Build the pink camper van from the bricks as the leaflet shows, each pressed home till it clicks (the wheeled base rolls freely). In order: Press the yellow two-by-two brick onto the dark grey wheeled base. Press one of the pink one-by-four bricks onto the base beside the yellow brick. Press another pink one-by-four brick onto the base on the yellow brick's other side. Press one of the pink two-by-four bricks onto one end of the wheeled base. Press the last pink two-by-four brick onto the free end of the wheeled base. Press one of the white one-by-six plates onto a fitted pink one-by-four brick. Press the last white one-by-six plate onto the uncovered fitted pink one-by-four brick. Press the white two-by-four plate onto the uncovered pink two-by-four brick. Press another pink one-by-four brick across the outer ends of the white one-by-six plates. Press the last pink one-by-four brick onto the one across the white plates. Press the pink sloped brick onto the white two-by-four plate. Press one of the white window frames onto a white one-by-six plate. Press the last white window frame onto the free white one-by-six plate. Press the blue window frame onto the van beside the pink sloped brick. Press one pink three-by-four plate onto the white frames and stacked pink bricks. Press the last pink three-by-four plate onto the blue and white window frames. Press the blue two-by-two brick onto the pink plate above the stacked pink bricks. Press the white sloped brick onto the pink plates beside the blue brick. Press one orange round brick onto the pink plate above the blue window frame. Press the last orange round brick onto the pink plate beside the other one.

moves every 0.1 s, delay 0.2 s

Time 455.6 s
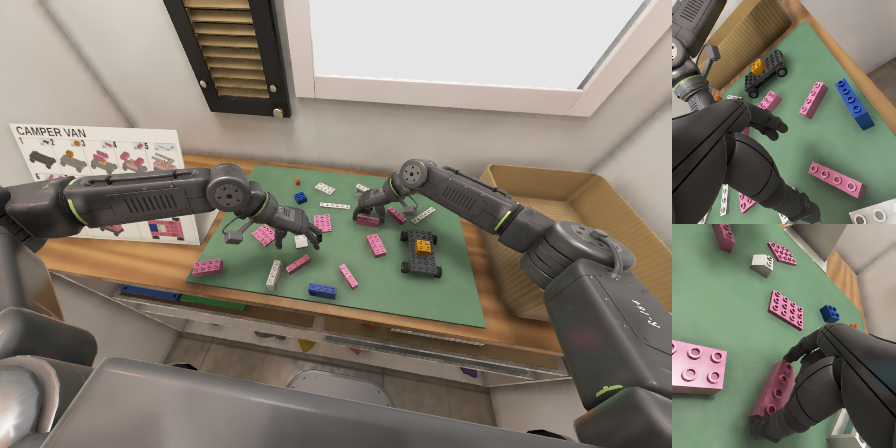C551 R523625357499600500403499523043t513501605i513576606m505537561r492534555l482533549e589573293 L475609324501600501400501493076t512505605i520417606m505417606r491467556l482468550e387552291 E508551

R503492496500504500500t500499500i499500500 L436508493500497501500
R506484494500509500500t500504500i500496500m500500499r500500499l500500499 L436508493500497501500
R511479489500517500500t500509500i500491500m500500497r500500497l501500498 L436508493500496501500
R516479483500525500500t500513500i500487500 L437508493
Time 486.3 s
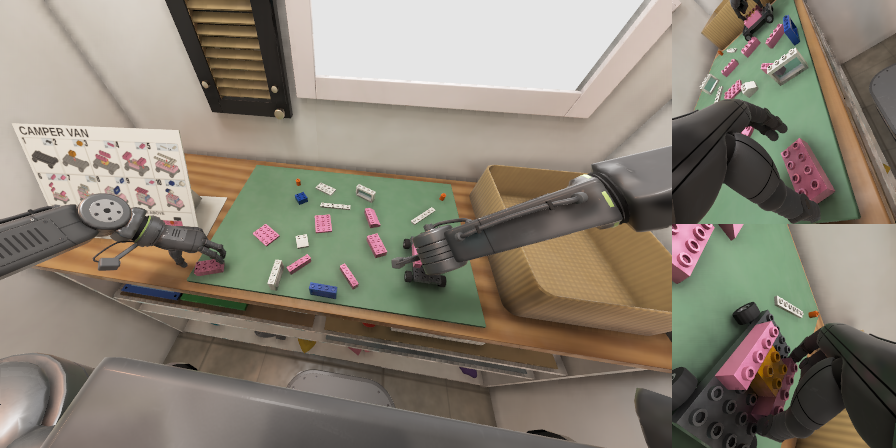C551 R562619323540591493518500598040t509504604i510575605m505538553r491536547l482535543e596528290 L419620320500600500402500481074t513504604i520417605m505417605r492466556l482467550e373551253 E508551

R502496497t499498500i500501500 L500510498t500481501i500509501m500509500r500500498l500500498
R503485495500497502500t500494500i500505500m500500501r500499501l500499501e507487489 L500506498t500496500i500503500m500504500r500499500l500500499
R505473491501492505500t502493500i501508500m500499505r500499504l500499503e521479474 Lt500498499i500504500m500505500r500499500
R511471483500483510500t503495500i502505500m500500505r500499503e547486449 Lt500491500i500505501m500506500
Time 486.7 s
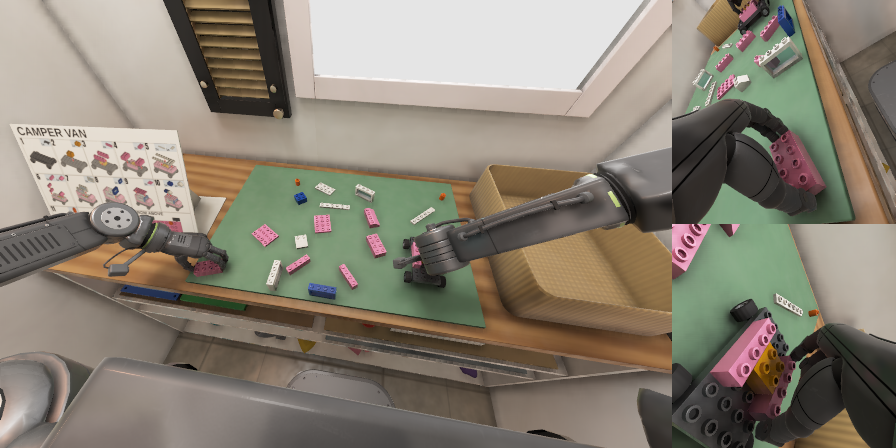C551 R562618322540591492518501598044t509501604i510577605m505538553r491536547l482535543e596528289 L419625320500600499402500481060t513495605i520422606m505422605r492466555l482467549e372551255 E508551

R517475475500474515500i502501501m500500505l501498503e572509420 L500499499t502471496i499515500m500515498r500500498l500500498
R520482470499468518500t502500501m500500505r500498503l501499504e581535395 L501491499t504455488i498524498m500523495
R521487468498466519500e570554382 L503481499t504455487i498524498m499524495r500500498l501500498
R519491470497468519500r500499503e548562386 L513473501500501501500t504453485i498526497m499526494r500500498l501499498
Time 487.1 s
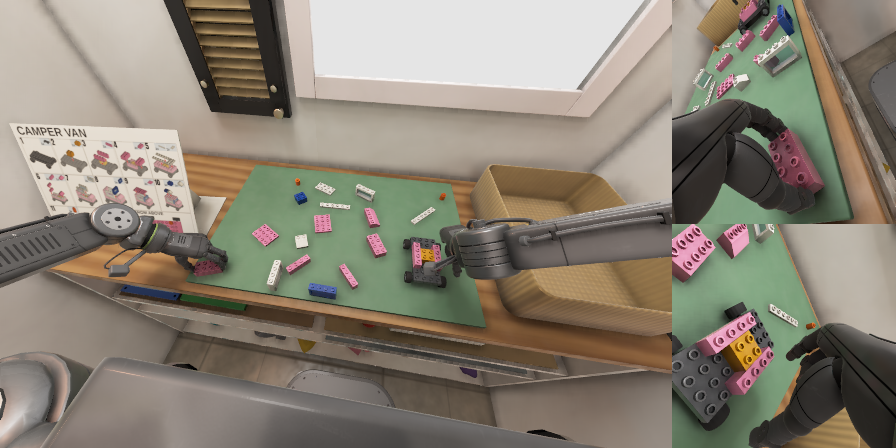C551 R566609317529596499496502600053t511495604i512584605m505537559r491534551l482533547e610524274 L419625320500600499402500481058t513494605i520423606m505423605r492466554l482467548e373551255 E508551

R517493474496471517500l500500501e525560406 L525470502500502500500i499526497r500500498
R513495480497476514500l500500501 L541473505500503500500r500500498l500500498
R511497486497481511500r500501501 L554477508500504500500t504453484r500500498l500500498
R507498491498488507500 L563482509500504500500
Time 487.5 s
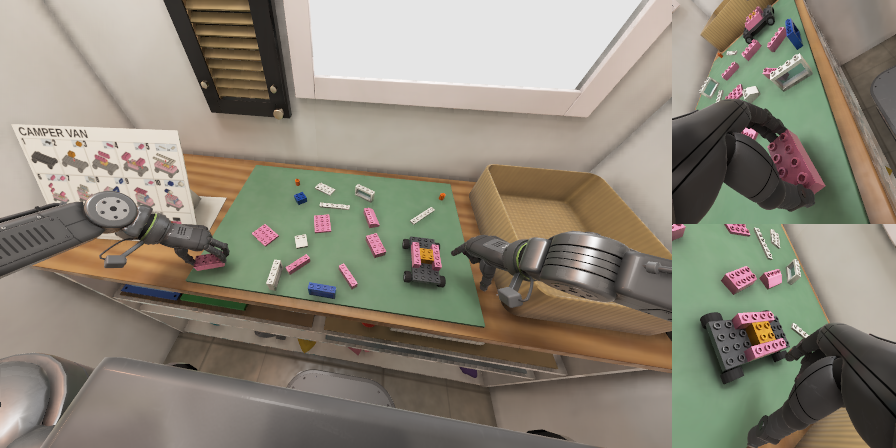C551 R572606308508600502460502592052t512495605i512583606m505537562r491533554l482533550e629542237 L424616321500600500402500482057t513494605i519424606m505424605r492466552l482466546e372551255 E508551

L566486508500505500500r500500498l500500498
Rr500500501 L568488507500505499500
R500500499500499500500 L568489507501505499500r500499498l500499499
L568490507501505499500e525498556
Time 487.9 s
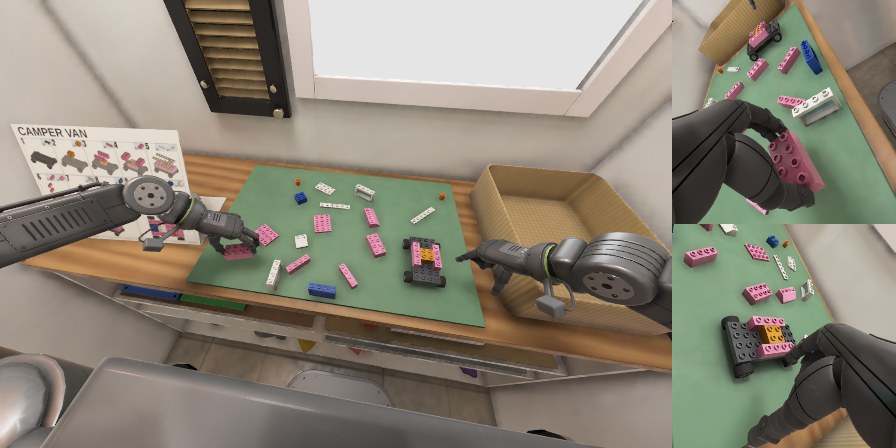C551 R574606304500600500448500585052t512495605i512583606m505537562r491534555l482533550e629551225 L445611324499600499401499488057t513494605i520424606m505424605r492466550l482466544e374551266 E508551

R500500499 L568491507500505499500e530498556
L568492508500505499500e537498557
L568493508500505499500t503453484r500499499l500499499e543498556
L568493508501505499500
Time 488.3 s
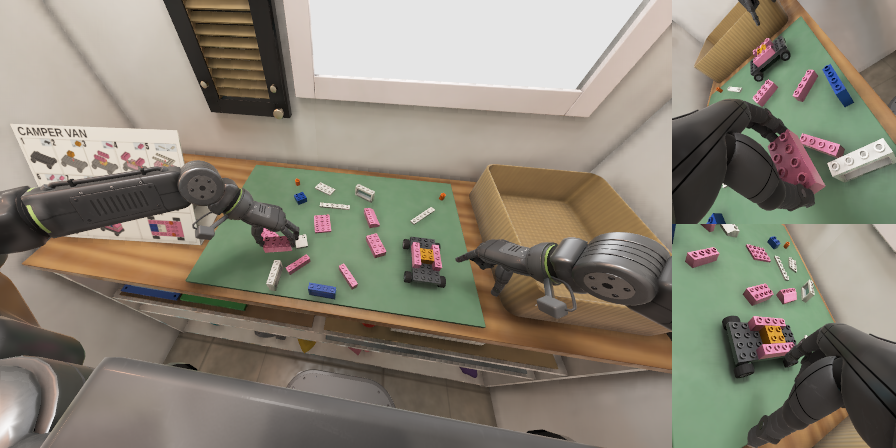C551 R574606304500600500448500585052t512495605i512583606m505537562r491534556l482533550e629551225 L468607326500600499400499494057t513494605i520424606m505424605r492465548l482465543e383551285 E508551

L568494508501504500500
L568494507501504500500
L568495507500505499500
L568496508500505499500e562499536
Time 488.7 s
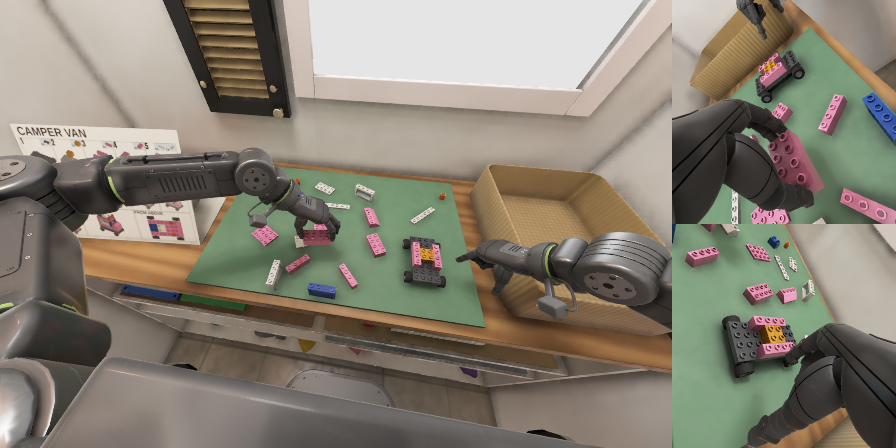C551 R574606304500600500448500585052t512495605i512583606m505537562r491534556l482533550e629551224 L492605329499600499400499499057t512494605i520424606m505424605r492464547l482464542e398551303 E508551

L568497508501505499500e562499530
L568497509501505499500e564500525
L568498508501505499500e566502520
L568500508501505499500
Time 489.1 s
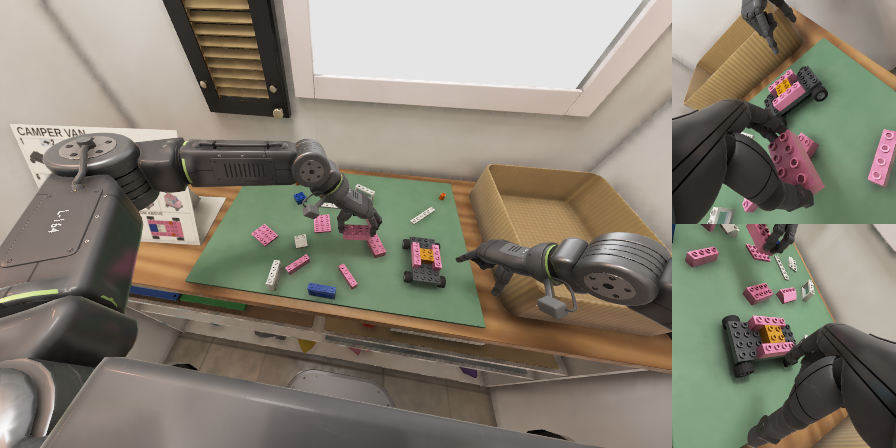C551 R574606304500600500448500585052t512495605i512583606m505537562r491534556l482533550e629551224 L515604332499600499400499505057t512494605i520424606m505424605r492464547l482464542e418550316 E508551

L568501508501504499500
L567503509501504499500
L564507508501504499500
L554514507501504499500e561513494
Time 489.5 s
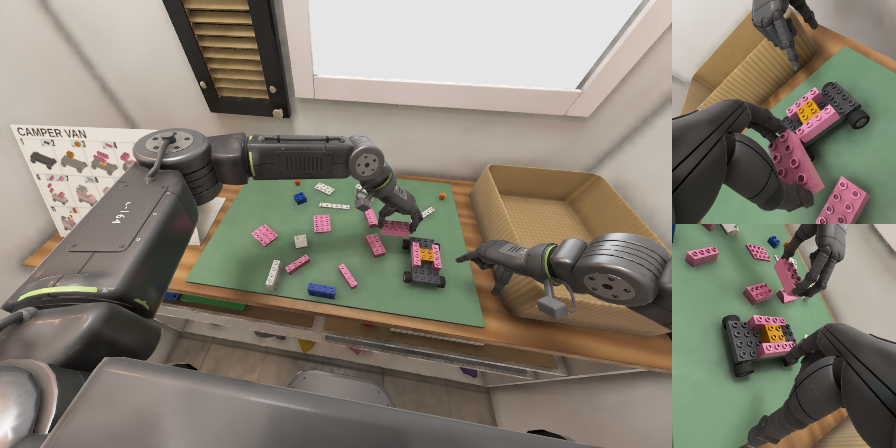C551 R574606304500600500448500585052t512495605i512583606m505537562r491534556l482533550e629551224 L539604335499600499401500511057t512494605i520424606m505424605r492464547l482464542e441552322 E508551

L541521505501503499500
L523525504
L509525502
L501517501
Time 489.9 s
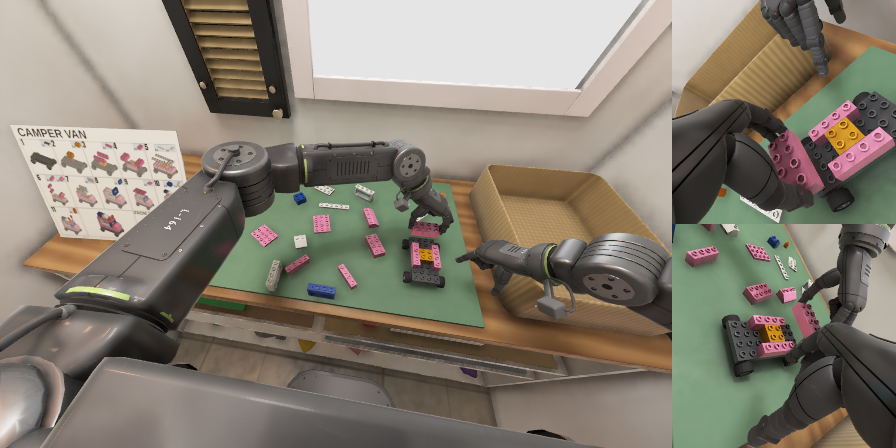C551 R573606304500600500448500585052t512495605i512583606m505537562r491534556l482533550e629551224 L557609337500600499401500516057t512494605i520424606m505424605r492464547l482464542e462556321 E508551

L499509500
hold
Lt505453485
hold
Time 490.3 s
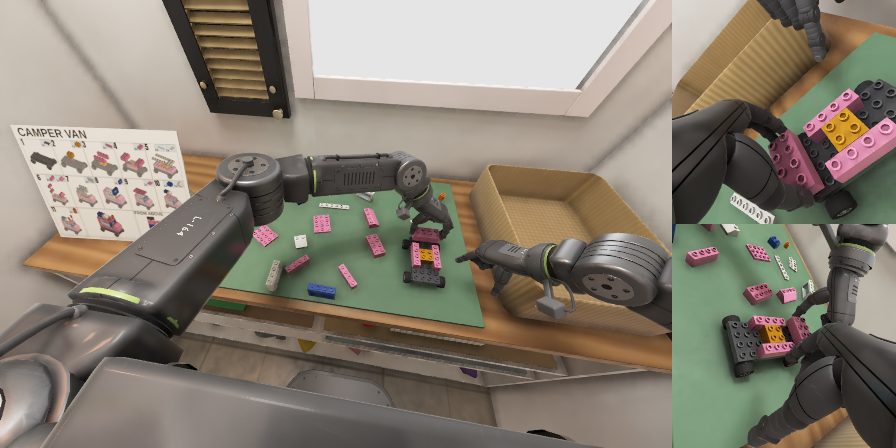C551 R573606304500600500447500585052t512495605i512583606m505537562r491534556l482533550e629551224 L558615337500600500401500516057t512494605i520424606m505424605r492464547l482464542e466560319 E508551

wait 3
R498499499 L497499500
R497499499
hold
hold
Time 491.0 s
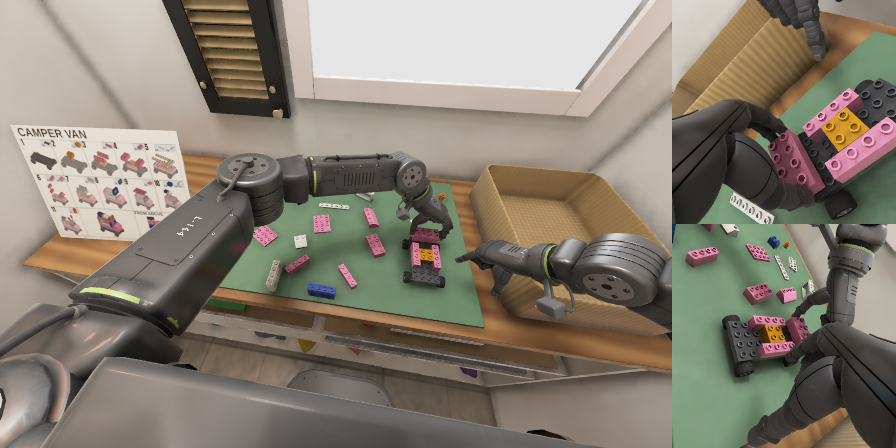C551 R573606304500600500448500585052t512495605i512583606m505537562r491534556l482533550e629551225 L558615338500600500401500516057t513494605i520424606m505424605r492464547l482464542e466561319 E508551

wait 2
Ri501500500m500500501
Rt500499499i503502499m499500510
Rt500497499i505504499m499511529
Rt500495499i506506499m499537540
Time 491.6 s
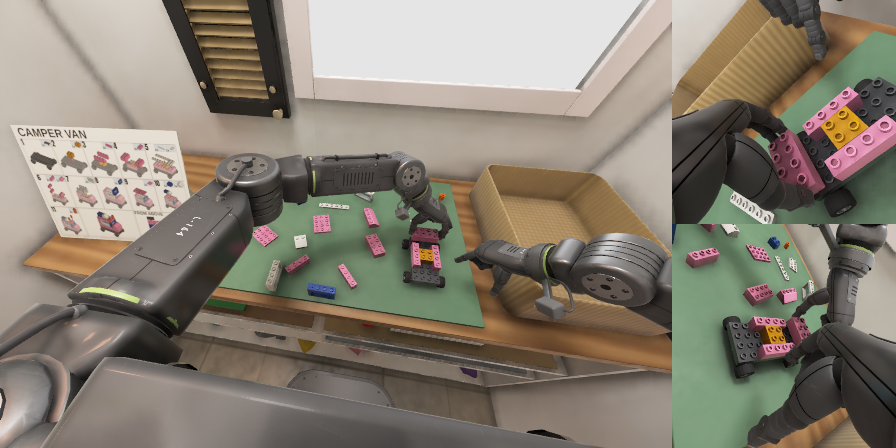C551 R573606304500600500447500585052t512495605i512583606m505537562r491534556l482533550e629551225 L558615338500600500401500516057t513494605i520424606m505424605r492464547l482464542e466561319 E508551

Rt500495499i505505499m501549532
Rm501541514
Rm501523502
hold
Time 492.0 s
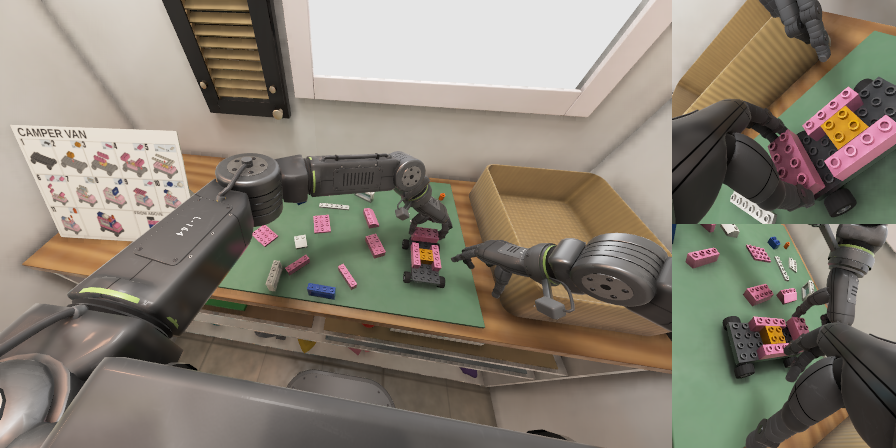C551 R573606304500600500447500585074t512491604i519589604m504567604r491534556l482533550e629551225 L558615338500600500401500516057t513494605i520424606m505424605r492464547l482464542e466561319 E508551

hold
Rt500504501i500494501m500496499 L498499494499500501500
L497499490
Rt500505501m500496500 L497500490
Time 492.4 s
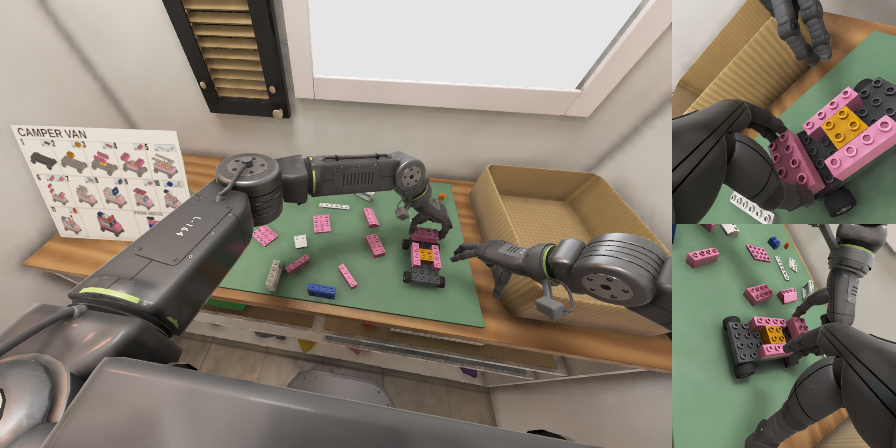C551 R573606304500600500447500585081t512490603i520589604m505589606r491534556l482533550e629551225 L558615338500600500401500516057t513494605i520424606m505424605r492464547l482464542e466561319 E508551

Rt500506501i500497500 L497501494
Rt500502500i500499500m500498500 L498502497
L499503498
Ri500501500 L499504498
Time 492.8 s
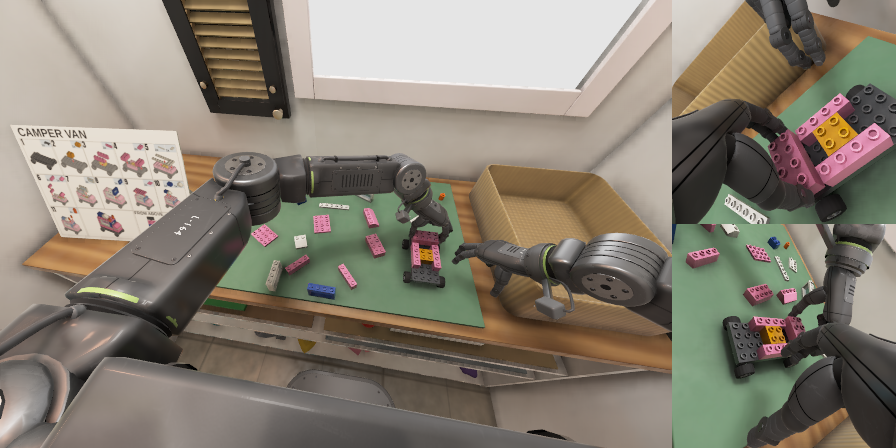C551 R573606304500600500447500585076t512495605i520583605m505585605r491534556l482533550e629551225 L557615335499600499401499516057t513494605i520424606m505424605r492464547l482464542e465560320 E508551

L499504499
hold
hold
hold
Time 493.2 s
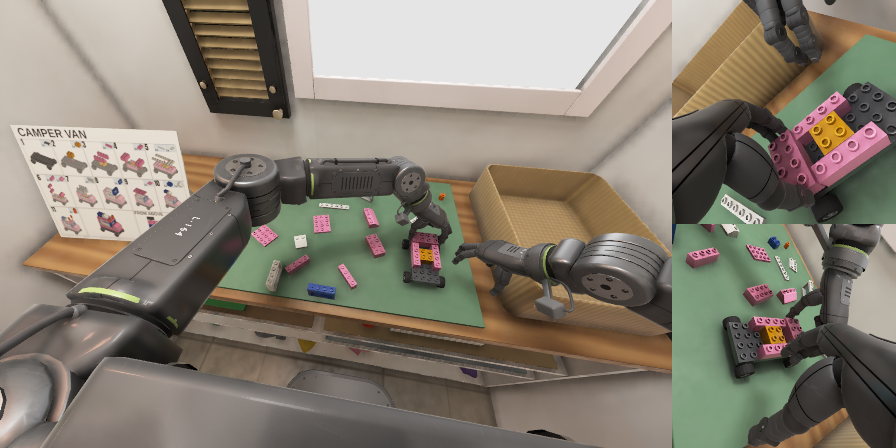C551 R573606304500600500447500585074t512496604i520583605m505583605r491534556l482533550e629551225 L557617335499600499401499516057t513494605i520424606m505424605r492464547l482464542e465561320 E508551

L499505499
L499509499
L499513499
L499515499
L499515499
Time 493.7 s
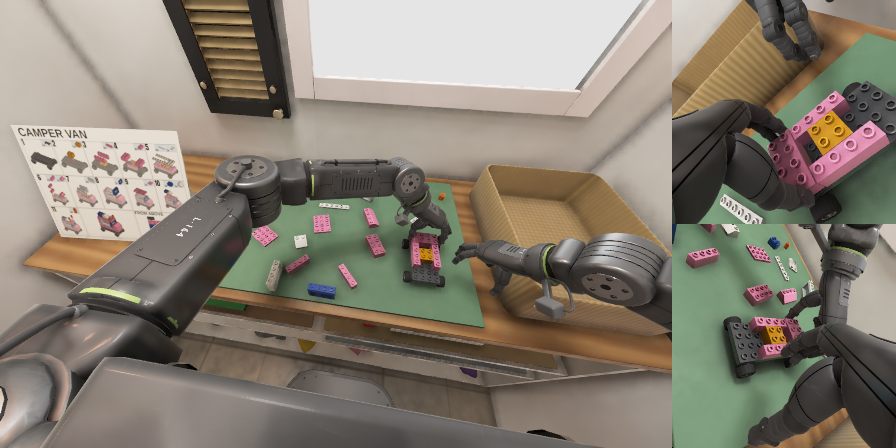C551 R573606304500600500447500585074t512496604i520583605m505583605r491534556l482533550e629551225 L557617335500600499401500516057t513494605i520424606m505424605r492464547l482464542e465562320 E508551

hold
hold
hold
hold
